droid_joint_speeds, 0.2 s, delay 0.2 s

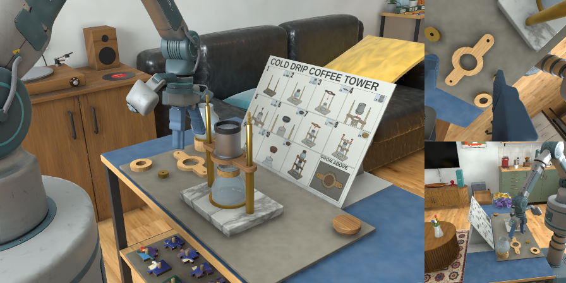R joints -34 46 96 1 46 -86, 480 306 99, -13 -8 -99, -86 -49 16, 90. Torso joints 202. Base. Camera 44 -644 542, 45 80 -39, 86 -50 -4

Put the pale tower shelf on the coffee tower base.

[-0.01, 0.14, -0.09, 0.00, -0.05, 0.01, 0.01, 0.000, 0.000, 0.000, 0.00]
